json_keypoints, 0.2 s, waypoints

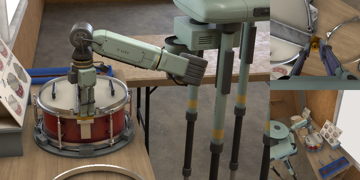R 654 285 1008, 0 0 -100, -27 96 0, 27. Base. Camera 826 1581 1658, -23 -88 -41, -97 25 1
{"arm": {"points": [653.5, 285.1, 1128.4, 659.9, 262.4, 1008.4, 647.3, 307.6, 1008.4]}, "base": [0.0, 0.0, 0.000]}

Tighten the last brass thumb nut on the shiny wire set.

{"arm": {"points": [653.5, 285.2, 1128.2, 669.4, 267.8, 1008.3, 637.9, 302.7, 1008.2]}}
